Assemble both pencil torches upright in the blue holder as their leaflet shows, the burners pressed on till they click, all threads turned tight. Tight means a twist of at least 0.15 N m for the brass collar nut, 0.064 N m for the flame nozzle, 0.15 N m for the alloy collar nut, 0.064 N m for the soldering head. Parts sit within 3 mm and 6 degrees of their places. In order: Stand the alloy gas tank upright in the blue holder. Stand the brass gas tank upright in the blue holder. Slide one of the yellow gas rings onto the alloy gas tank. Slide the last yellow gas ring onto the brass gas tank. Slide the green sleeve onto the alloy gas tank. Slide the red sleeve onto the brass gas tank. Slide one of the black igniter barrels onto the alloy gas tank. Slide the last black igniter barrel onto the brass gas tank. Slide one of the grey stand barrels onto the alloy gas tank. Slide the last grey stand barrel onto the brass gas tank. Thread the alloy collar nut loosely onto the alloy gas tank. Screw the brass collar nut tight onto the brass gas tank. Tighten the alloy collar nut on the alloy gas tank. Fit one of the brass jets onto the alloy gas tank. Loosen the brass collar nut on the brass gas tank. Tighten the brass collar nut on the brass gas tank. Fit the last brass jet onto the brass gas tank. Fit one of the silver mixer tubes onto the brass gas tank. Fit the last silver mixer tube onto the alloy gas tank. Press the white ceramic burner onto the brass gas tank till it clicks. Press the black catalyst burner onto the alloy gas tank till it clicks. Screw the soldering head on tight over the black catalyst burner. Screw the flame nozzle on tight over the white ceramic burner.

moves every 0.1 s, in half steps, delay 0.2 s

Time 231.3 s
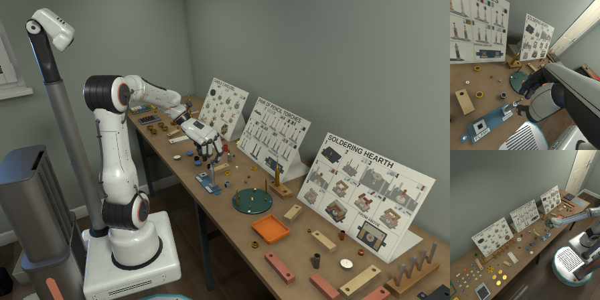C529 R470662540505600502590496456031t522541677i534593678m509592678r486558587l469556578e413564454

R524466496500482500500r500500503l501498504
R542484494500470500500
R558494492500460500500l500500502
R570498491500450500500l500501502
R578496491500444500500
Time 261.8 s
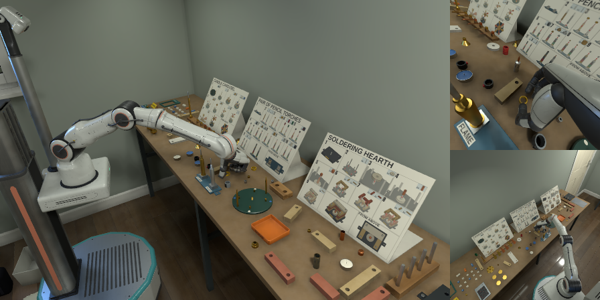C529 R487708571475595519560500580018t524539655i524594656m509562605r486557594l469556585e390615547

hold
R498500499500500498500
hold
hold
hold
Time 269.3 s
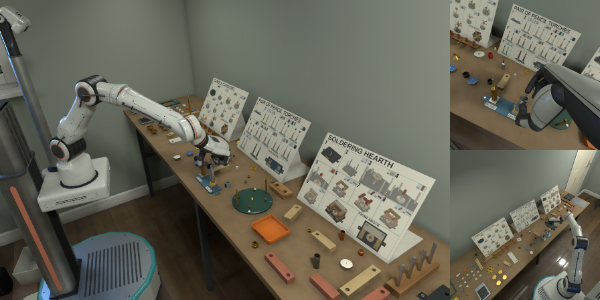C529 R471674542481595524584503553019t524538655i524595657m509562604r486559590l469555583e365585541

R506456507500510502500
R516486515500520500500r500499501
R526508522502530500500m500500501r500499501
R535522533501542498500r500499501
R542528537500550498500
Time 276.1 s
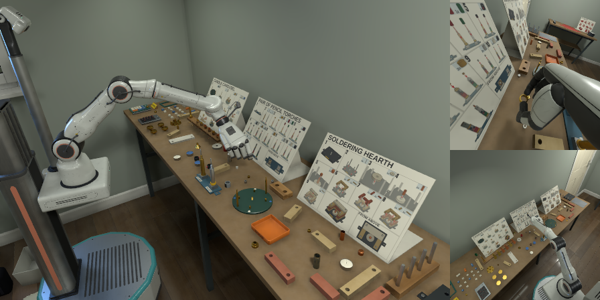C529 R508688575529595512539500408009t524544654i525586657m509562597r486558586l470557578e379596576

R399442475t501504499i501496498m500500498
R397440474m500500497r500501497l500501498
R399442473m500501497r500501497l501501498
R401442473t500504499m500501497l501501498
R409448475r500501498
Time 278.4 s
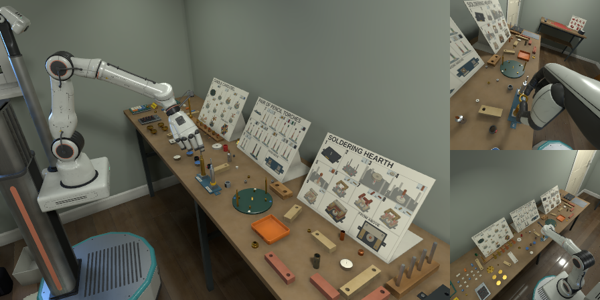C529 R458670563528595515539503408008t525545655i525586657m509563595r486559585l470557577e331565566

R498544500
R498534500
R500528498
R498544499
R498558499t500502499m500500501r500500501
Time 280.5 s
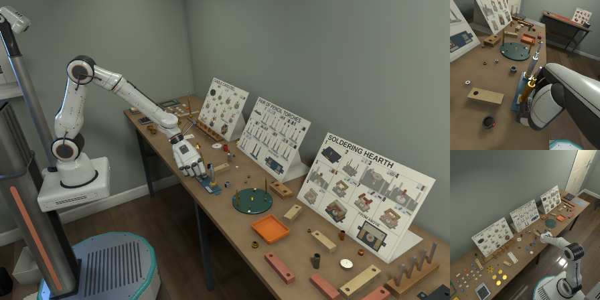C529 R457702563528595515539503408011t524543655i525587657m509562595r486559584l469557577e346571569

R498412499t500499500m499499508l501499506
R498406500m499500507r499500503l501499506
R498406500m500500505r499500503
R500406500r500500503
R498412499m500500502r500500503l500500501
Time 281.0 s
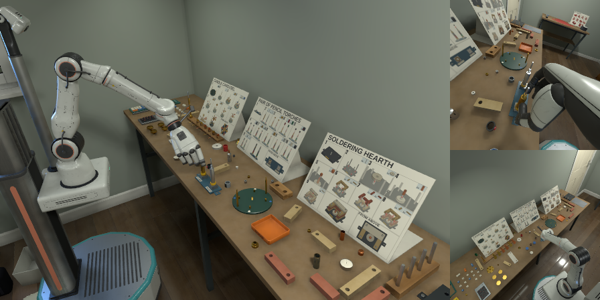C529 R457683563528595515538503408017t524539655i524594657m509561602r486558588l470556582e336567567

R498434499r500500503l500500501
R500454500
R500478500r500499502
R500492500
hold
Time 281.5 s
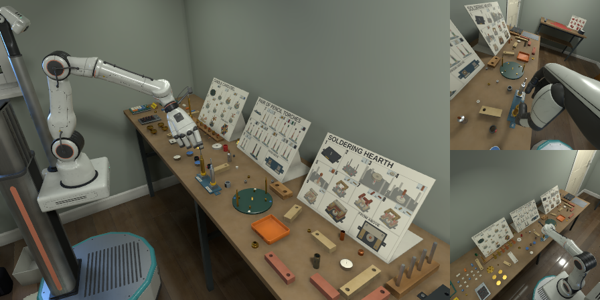C529 R457663563528595515538503408017t524540655i524594657m509561605r486558592l469556584e327565565

hold
hold
hold
R500500498
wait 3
Rt500499501i500501502
Rt500491511i498512513
Rt499476521i496533521
Rt501457520i498546516
Rt501459510i500538505
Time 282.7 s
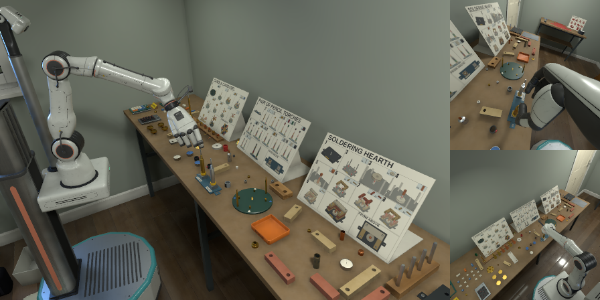C529 R457662563528595515539503408021t524537658i524597662m509562605r486557593l469556584e327565565

Rt497470500i501517499
Ri500507498
Rt497494498i500503499
hold
R498492499t500508501i500489502
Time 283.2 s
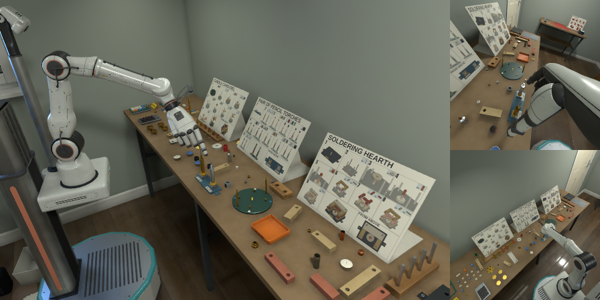C529 R457662563528595515539503408097t521486676i521647676m509562605r486557593l469556584e327565565

R498474500t500514501i500483502
R496466507500502500500t500517501i500483501
R491474523500504500500t500513500i500488500
R486490543501506498500t500513500i500488500
R477504567501510498500t500514500i500487500
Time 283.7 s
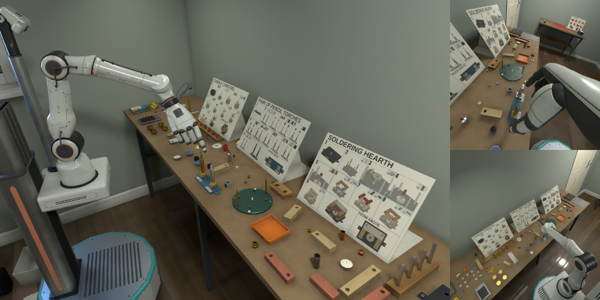C529 R457658564528595515538503408077t521499676i521632678m509562605r486557593l469556584e325564565

R470512590501514498500t500514500i500488500
R467516603501516496500t500511500i500488500
R465516609501516496500t500510500i500488500
R462516612501516498500t500509500i500488500
R462518612501516498500t500509500i500488500
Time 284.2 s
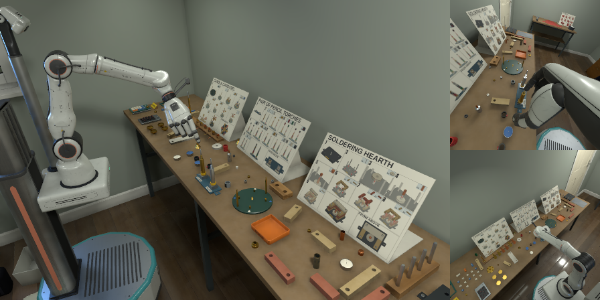C529 R450659587534594511526502403045t521520676i521611678m509562605r486557593l469556584e327565570

R464518612501516496500t500509500i500488500
R465518609501516498500t500510500i500495500
R467516603501514498500t500510500i500495500
R470514590501512498500t500501499i500496499m500500499
R478508563502508500500t500499500i500499500m500501500
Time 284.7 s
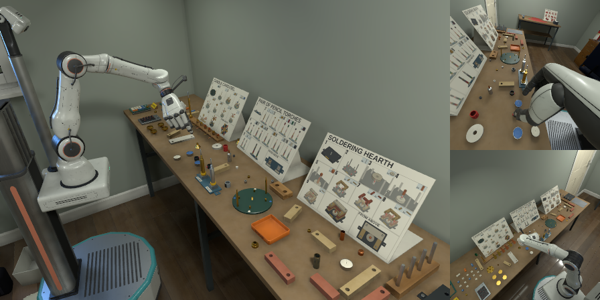C529 R442663614539592504512500401025t521533677i522596678m509561605r486557593l469556584e334568581

R487504538502504500500t500502500i500499500
R495502514i500498500m500501500r500500499l501500499
Rt500500501i499499500m500500501r500500501l501500500
Rt500499500i499500500
Rt500504499i500497499m500500499r500500499l500500499
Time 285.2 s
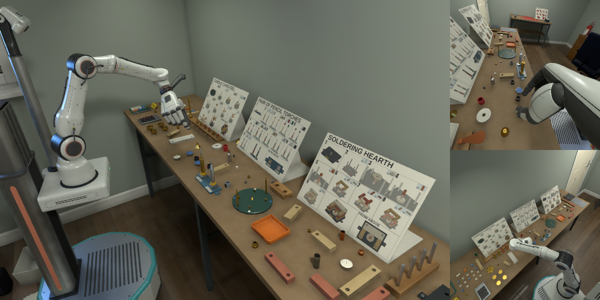C529 R437665629541591501504499400018t522538676i522593678m509562605r486557593l470556584e338572591

Rt500502500i500499500m499500500r500499500l500500501
Rt500503500i500498500m500500499r500500499l500500499
R499498496t500504499i500496499m500500496r500501497l500501497
R499496496t499500500i500501500m500500501r500500501l501500500
Rt500499500r500500501
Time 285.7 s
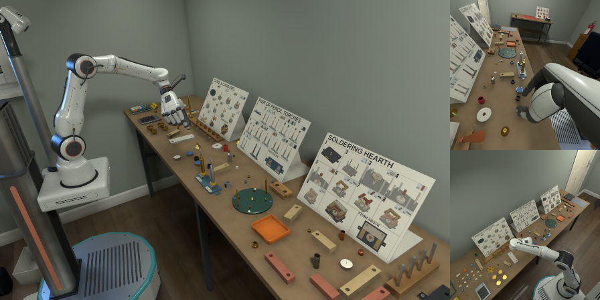C529 R437665629541591502505500400015t522541676i522591678m509562604r486557592l470556583e338572590

Ri499503501m500500503l500500502
Rl500500501
hold
B500503500
B501510500
Rm499500500 B501519500
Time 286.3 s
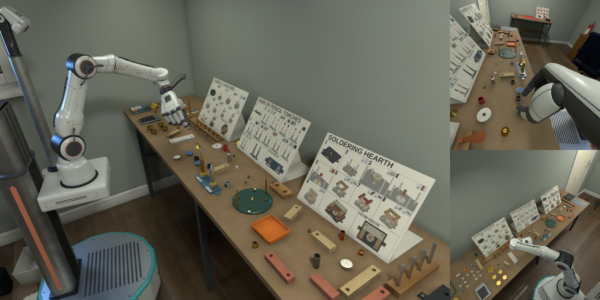C529 R437665629541591502505500400016t521540676i521593678m509562605r486557594l470556585e338572590

Ri501500500 B502528500
B502536500
B502542500
B502549501
B503555501
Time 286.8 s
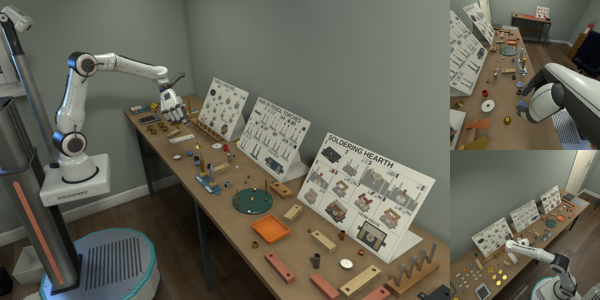C529 R434665643541591502505500400016t521540676i523593678m508562605r486557594l470556585e334572607

B504560500
B504564500
B504567500
B504568500
B504569501
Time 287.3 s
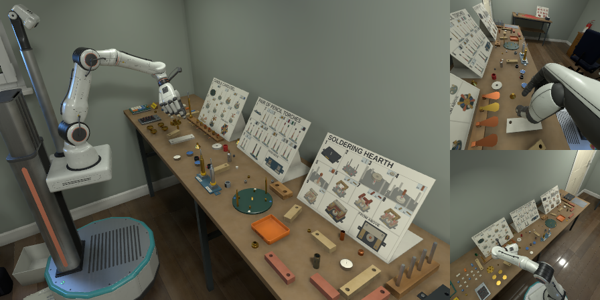C529 R426665671541591502505500400016t521540676i523593678m508562605r486557594l470556585e327572632

Rm499500500 B504569501
B504568500
B503565500
B503562501
Rm499500500 B503558501
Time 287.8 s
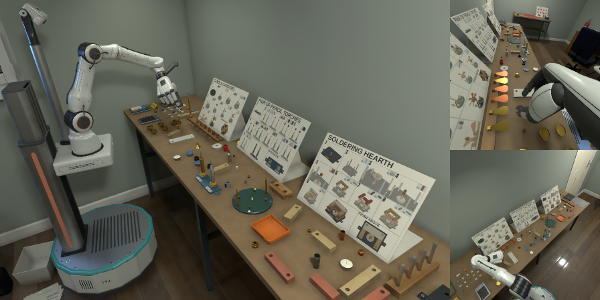C529 R416665711541591502505500400016t521540676i523593678m508562605r486557594l470556585e316572676

Ri501500500 B503553500
Rm499500500 B503547500
Rm499500500 B503539500
Ri501500500m499500500 B502531500
Rm499500500 B501524500
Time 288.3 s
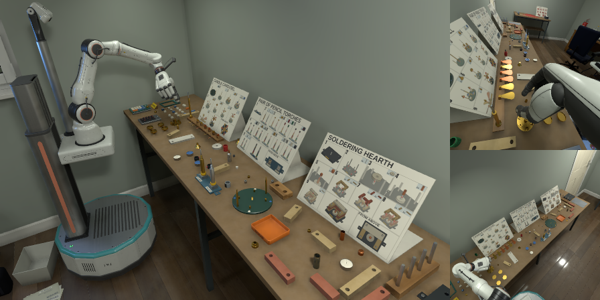C529 R408665740541591502505500400016t521540676i524593678m507562606r486557594l470556585e309572702

Rm499500500 B501516500
R499498496m499500500 B500507500
Rm499500500
Rm499500500
Rm499500500
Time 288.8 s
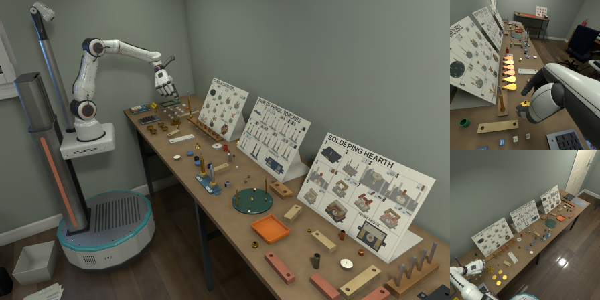C529 R406665749541591502505500400016t521540676i525593678m506562606r486557594l470556585e307572709

Ri500501500m498500500
Ri501501500
hold
Rm498500500
Ri500501500
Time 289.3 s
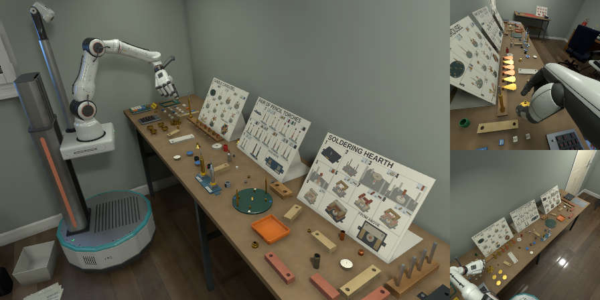C529 R405665749541591502505500400016t521540676i527592678m504562606r486557594l470556585e306572709

Ri501501500m498500500
Rt500498500i503502500
R500480498i503503500m498500500
R500456498m498500500
R500428498
R501414498
R511422503m499500500
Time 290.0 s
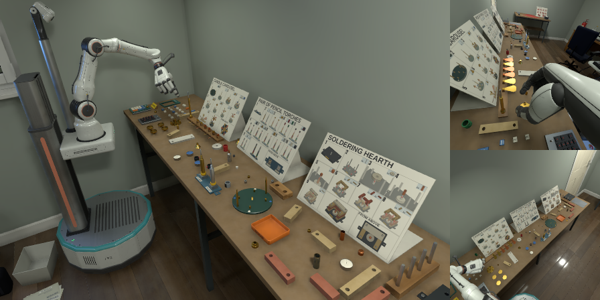C529 R406659749541591502505500400019t521538676i532595678m501562606r486557594l470556585e306571708

R521444511
R541472523
R557494531
R576514543
R589528550r499500500
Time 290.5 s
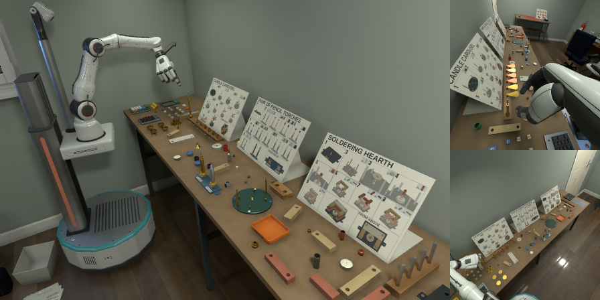C529 R412643753540592502505500400019t521538676i532595678m501562606r486557594l470556585e307572709

R591536552
R588534548
R579540545
R569550537
R557560531
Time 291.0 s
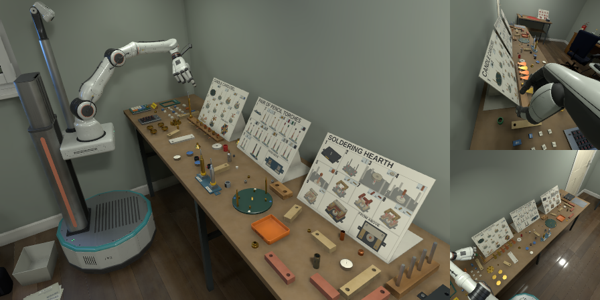C529 R436652766539592501504499400019t521538676i532595678m501562606r485557594l470556585e327591726

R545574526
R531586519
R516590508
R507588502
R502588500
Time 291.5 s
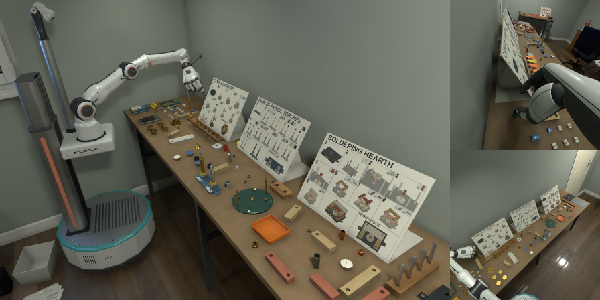C529 R448674774540592501504499400019t521538676i532595678m501562606r485557594l470556585e340615736

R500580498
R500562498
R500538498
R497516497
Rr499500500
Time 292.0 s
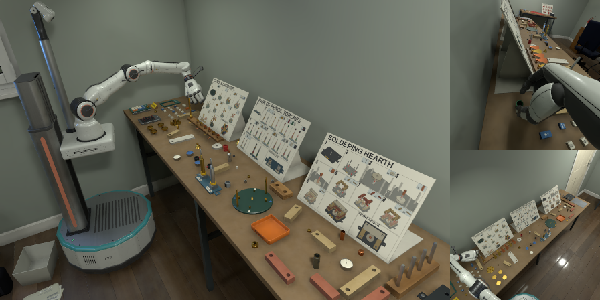C529 R448692774541591502505500400019t521538676i532595678m501562606r485557594l470556585e341618736

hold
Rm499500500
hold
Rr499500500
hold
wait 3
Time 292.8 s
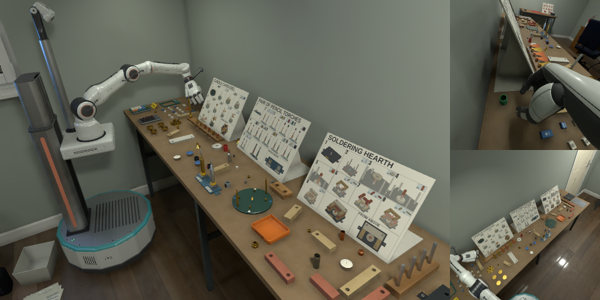C529 R448693774541591502505500400019t521538676i532595678m501561605r483557594l469556585e341618736

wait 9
R500478498
R500458498
R498452499
R497464497
R499480496
R499492496
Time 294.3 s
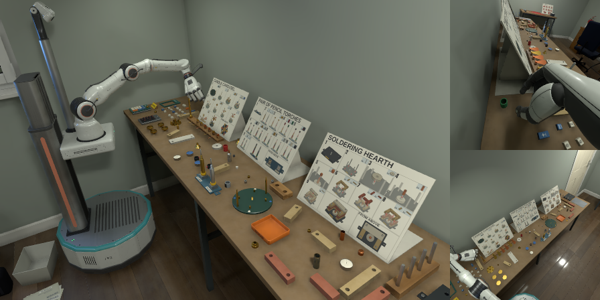C529 R448685774541591502505500400019t521538676i532595678m501561605r483557594l469556585e340616736

hold
hold
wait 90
R508504506496490499500t500501501i497501500m500501500r501500500
R520512514489480498500
R530522515483472498500t500501500
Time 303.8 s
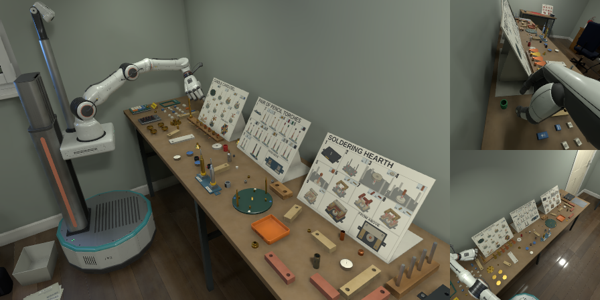C529 R449684774541591502506500400019t521538676i532595678m501561605r483557594l469556585e340616736

R538524511480468495500
R540522503482470494500
R538518495486474493500i499504500
R529516493492480494500t500503499i499501499m500500499r500500499l501500499
R515512494497488495500t500499500i499502500m500500501r500500499l501500500
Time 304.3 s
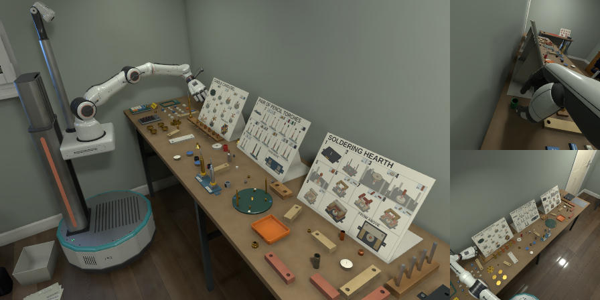C529 R459691776543590498533482407019t521539677i531598678m501562605r484557594l469556585e341621737

R505504497t500499500i499497500r500499500
Rt500499500i499505500m499500501r500500501
R499498496500500500500t500504499i499500499m500500498r500500498l501500498
Rt501506499i500498499m500499495r500500496l501501496
Rt500505499i500496499m500499495r500500496
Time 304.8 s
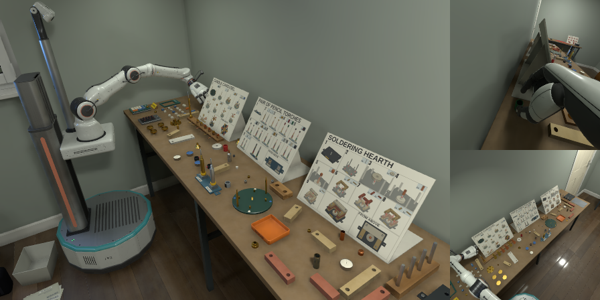C529 R462693776545589498538479410021t522540676i530602678m501561605r485557594l469556584e341620737

Rm500499495r500501496l501501496
Ri498500500m500499495r500501496l501501497
Ri497500500m500499495r500501496l501501497
Ri496500500m500500496r500501496l501501497
Ri497500500m500501497r500501496l500501497
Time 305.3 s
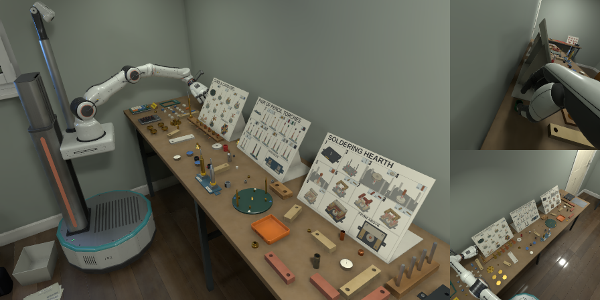C529 R462693776545589498538479410013t522545675i528599677m502560597r485558587l469557578e341620737

Ri497500500m500501497l500501497
Ri498499500m499501498r500502497
Rm499502498
R503508495i499499500
R508522492i499499500m500502498
R510532491m500501499
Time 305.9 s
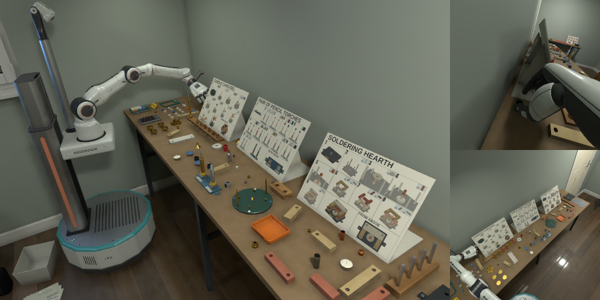C529 R462693776545589498538479410014t522545675i524598677m501562593r485560582l468559574e342621737

R505530495
R500520498i499499500
hold
R498500499
hold
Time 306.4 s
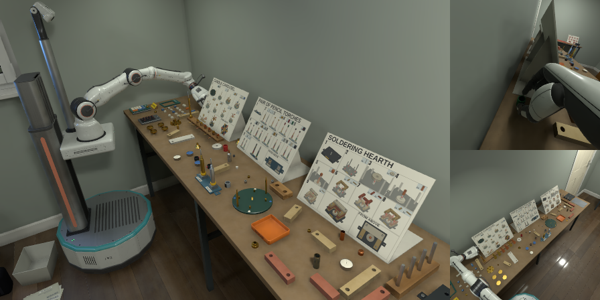C529 R463701775545589498538479410014t522545675i524598677m502563592r485560582l469559574e343625737

Ri499498499
hold
Ri499498500
hold
Ri499499500
hold
Rt499494502i498498501m499499514r501497512l500497510
Rt499497502i498499501
Rt500501501
Rt500505500i498492499l501500503
Rt500505500i498492499l501500501
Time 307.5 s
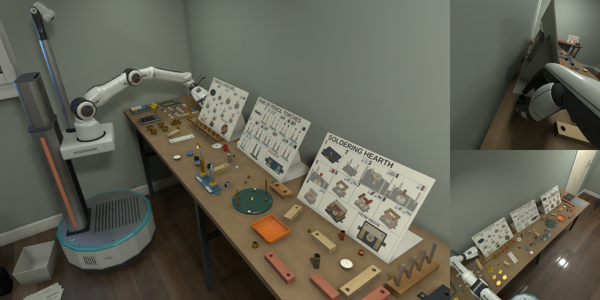C529 R463701775545589498538479410019t521541677i523603679m501559599r485557590l468556582e343625737

Rt500504500i499492499m501504505r500500501
Rt500504500i499493499r499500501l501500500
Rt500504500
Rt500503500i499494499
Rt500503500i499499499
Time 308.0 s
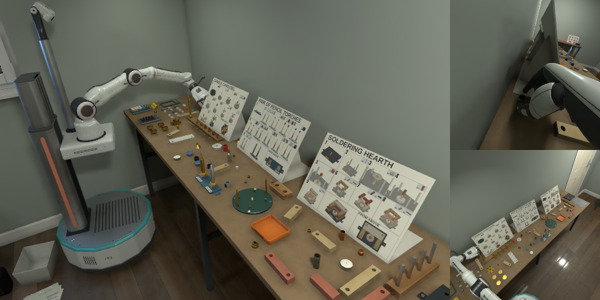C529 R463701775545589498538479410013t521548677i523605679m501558601r485557593l469556585e343625737

Rt500503500
Rt500503500i499500500
Rt500503500i498501500
Rt500503500i498501500
Rt500503500i498500500
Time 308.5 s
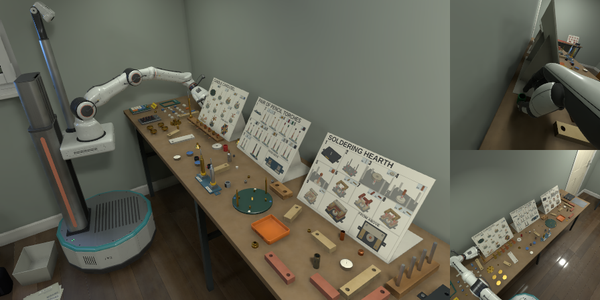C529 R463701775545589498538479410010t522553677i524608678m502560603r485557594l469556585e343625737

Rt500503500i498500500
Rt500503500i498500500r501500500
Rt499503500i498500500
Rt499500499i498498499
Rt500503498i498494499m500501499r500501497l501500498
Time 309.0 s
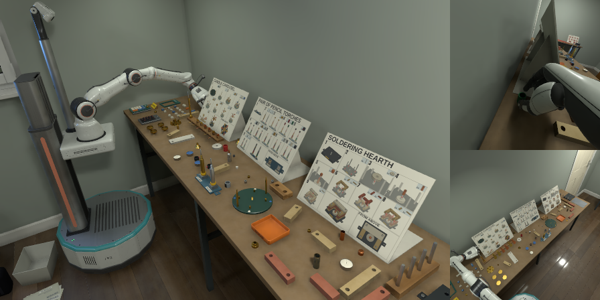C529 R463701775545589498538479410008t522557677i524613679m502561604r485557594l469556585e343625737

Rt500501500i498496500m500501502r500501500l501500500
Rt500500501i498496500
Ri499496500r500500501
Rt500501500i498495500
hold
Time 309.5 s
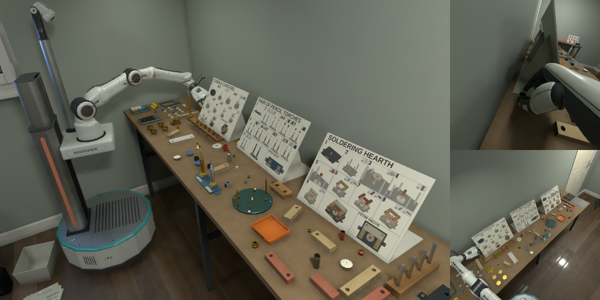C529 R463701775545589498538479410006t521559677i523612678m502560604r486557594l470556585e343625737

Rt500501500
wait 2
Rt500500499i499497499m500502502
Rt500504498i499493499m500501499r500500497l500500497
Rt499500500i499495500m500501502r501500500l501500500
Rt500499501i498496500r500500501
Ri498496500
hold
Rm500502502
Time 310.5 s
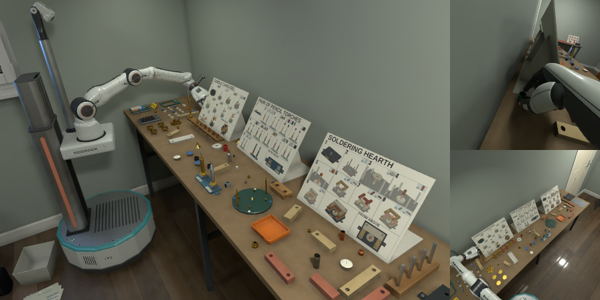C529 R463701775545589498538479410004t521560676i523611678m502560603r486557594l470556585e343625737

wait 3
Rt500501499i498498500
Rt501504498i499494499m500502499r500500497l500500498
Rt499500500i499495500m500502502r501500500l500499500
Rt500499501r500500501
Ri498496500l500500501
hold
Ri498495500
hold
hold
Ri499500500
Rt500502498i499496499m500502502r500500499l501500499
Rt500506498i499492499m500501498r500500496l501500496
Rt500506498i499491499m501499495l501501496
R496494499m501499495r500500496l501501496
R491484504m501500495r500500496l501501496
R480472511t500501500i499498500m501500496r500501496
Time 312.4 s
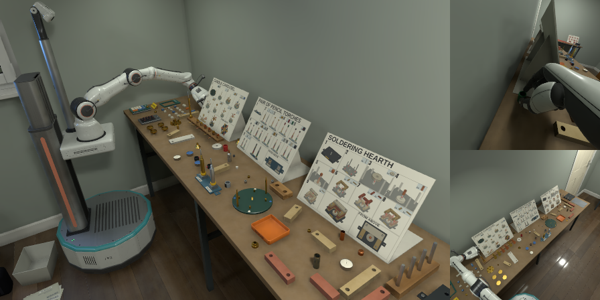C529 R463701775545589498538479410000t522565675i523608678m502560600r486557591l470556582e343625737

R465462519500498500500m502501497r500501496l500501497
R454452522500492500500i500498500m502502498r500501496l500501497
R447446517500484500500t501503499m502502499r500501497
R442444508500476500500t501504499i501496500m502502498r500501497l500501498
R437442503500472502500m502501497l500501498
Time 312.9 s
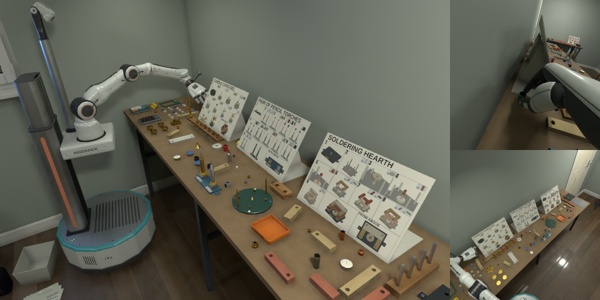C529 R455692780545589500542479412000t521564675i521606678m505561594r486558584l469558576e336610736

R435434502500470502500t500504499m502501497r500501497l500501498
R449420500500476502500t500505498i500495499m501501497r500502498l500501498
R465410498500484502500r499502498
R478414493499488502500
R482424486498486500500t500505499m501501499r499501499
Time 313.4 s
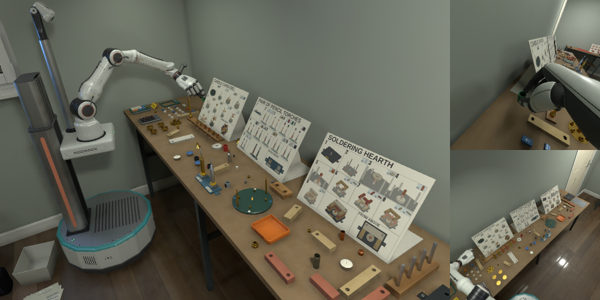C529 R440673782544589512562479424000t521565675i522605678m508563590r486560581l469559573e321586724

R477442473500478500500
R467460459500468502500
R458472446500460500500
R453478442502454500500
R448482441502452501500
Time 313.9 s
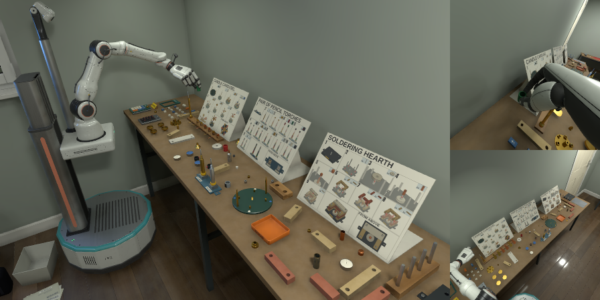C529 R433658776540589520578479441000t521565676i521605678m509564589r485561580l469560573e307572707

R448482441500452502500
R454484447500456500500
R462484454500462500500
R471488464500472502500
R479490474500482502500t500506498i501495500
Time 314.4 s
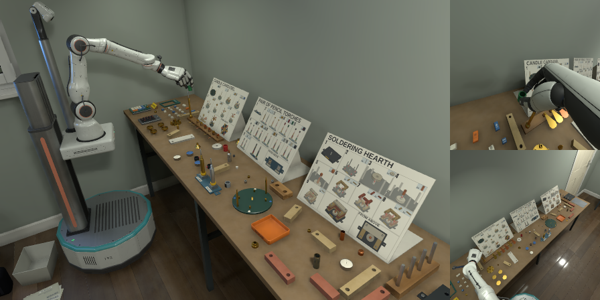C529 R419653763528589536596479479000t521565676i521605678m509564589r485561580l469560573e289564687

R487494482500486500500
R490494486500488500500
R491496488500490500500
R491498490500492500500
R491496490500494502500
